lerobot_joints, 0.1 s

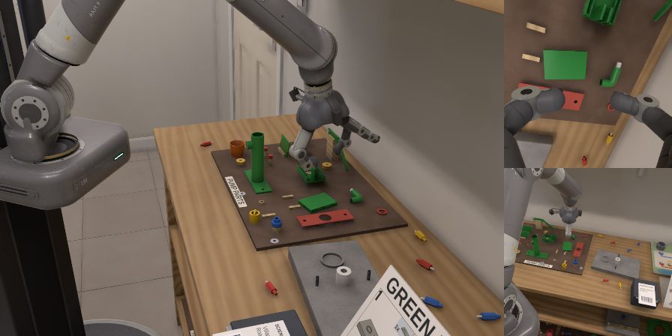R joints -26 30 1 99 0 47 -46, 589 303 132, 10 21 -97, 61 76 23, 48, tips 0 -37 158, 30 122 159, 0 34 160, -30 122 159. Torso joints 740. Camera 818 -793 675, -31 83 -46, 94 35 0
{"j1.pos": -25.5, "j2.pos": 30.2, "j3.pos": 0.7, "j4.pos": 99.3, "j5.pos": -0.1, "j6.pos": 47.0, "j7.pos": -46.3, "grip.pos": 31, "thumb_x.pos": 0.0, "thumb_y.pos": -36.6, "thumb_z.pos": 158.0, "index_x.pos": 30.3, "index_y.pos": 122.2, "index_z.pos": 159.3, "middle_x.pos": 0.0, "middle_y.pos": 34.3, "middle_z.pos": 160.2, "ring_x.pos": -30.3, "ring_y.pos": 122.2, "ring_z.pos": 159.2, "t1.pos": 740.2}

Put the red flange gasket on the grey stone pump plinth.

{"j1.pos": -22.6, "j2.pos": 35.3, "j3.pos": 3.2, "j4.pos": 94.5, "j5.pos": -7.0, "j6.pos": 50.5, "j7.pos": -60.7, "grip.pos": 32, "thumb_x.pos": 0.0, "thumb_y.pos": -36.0, "thumb_z.pos": 158.4, "index_x.pos": 30.3, "index_y.pos": 125.4, "index_z.pos": 156.1, "middle_x.pos": 0.0, "middle_y.pos": 34.7, "middle_z.pos": 160.5, "ring_x.pos": -30.3, "ring_y.pos": 125.4, "ring_z.pos": 156.1, "t1.pos": 740.2}
